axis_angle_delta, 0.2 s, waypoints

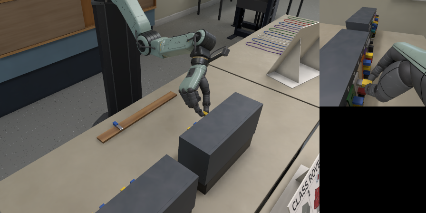R 759 324 170, 43 28 -86, 54 -84 -1, 0, tips 19 42 148, 22 69 150, 8 54 76, -13 51 68. Base. Camera 1484 90 754, -79 9 -60, 11 99 0

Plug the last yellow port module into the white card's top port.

position: 0.8 0.8 0.1; rotation: 0.80 -0.56 0.20 0.1; gripper: 0.0; thumb: 0.3 1.8 -0.6; index: 0.3 -1.7 -0.6; middle: 0.0 0.0 0.0; ring: 0.0 -0.1 0.1
base: 0.0 0.0 0.0
